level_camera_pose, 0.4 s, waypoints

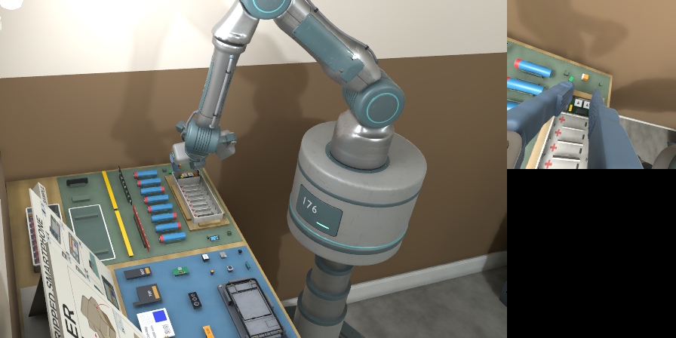R -69 895 1348, -14 75 65, 93 -13 35, 30. Base. Camera 958, 7 55 83, 99 -13 0
R483724587486575565593487535030 B500500500

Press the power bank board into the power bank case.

R478722584477580556592500538012
